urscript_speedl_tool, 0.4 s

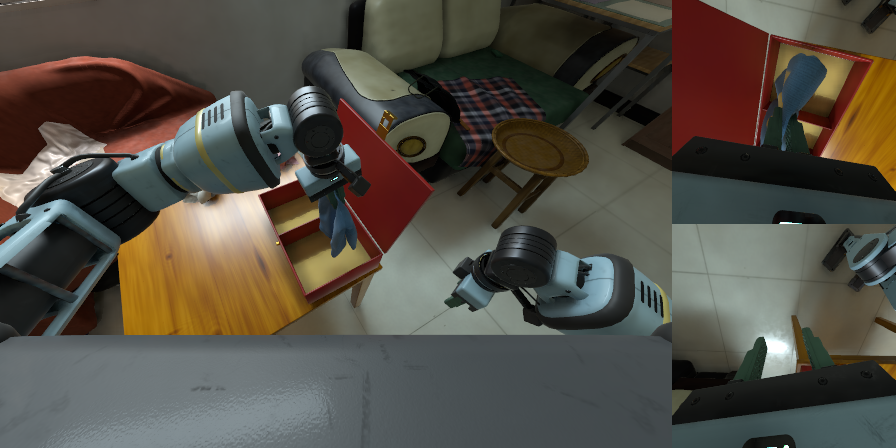R 279 521 137, -1 100 0, -70 -1 -71, 50. L 3 398 307, 16 98 9, -87 19 -46, 7. Base. Head 0 58. Camera 1217, 0 85 53, 100 0 0

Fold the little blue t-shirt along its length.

speedl(in_tool([0.000, 0.000, 0.000, 0.00, 0.00, 0.00]), a=5) # right
rq_move(139) # right
speedl(in_tool([0.000, -0.022, 0.067, 0.19, 0.00, 0.00]), a=5) # left
rq_move(238) # left
set_base([0.000, 0.000, 0.000])
set_head([0.00, 0.00])
